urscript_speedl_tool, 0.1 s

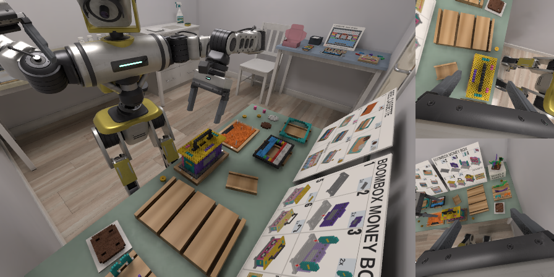R -354 129 358, 59 73 -35, -58 8 -81, 110. L -6 321 515, -24 92 -30, -78 0 63, 100. Base. Camera 1325, 2 64 77, 100 -3 0

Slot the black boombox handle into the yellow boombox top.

halt
